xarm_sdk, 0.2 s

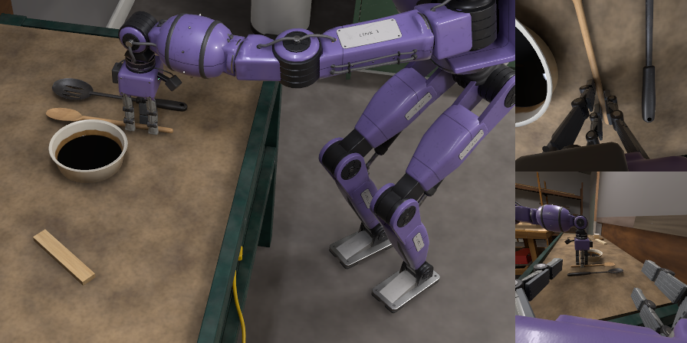R 412 -488 207, 87 48 -7, 47 -87 -12, 128. L 679 -220 22, 2 -2 -100, -71 -70 0, 11. Camera 1373 1111 1307, -44 -57 -69, -81 59 3
right.set_servo_cartesian([411.6, -487.6, 207.1, -121.2, -82.2, -30.2])
right.set_gripper_position(850)
left.set_servo_cartesian([679.1, -220.2, 21.5, -179.9, -1.6, -45.2])
left.set_gripper_position(73)

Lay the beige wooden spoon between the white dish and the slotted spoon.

right.set_servo_cartesian([411.6, -487.4, 207.1, -121.2, -82.2, -30.2])
left.set_servo_cartesian([679.2, -220.0, 21.5, -179.9, -1.7, -45.2])
left.set_gripper_position(187)
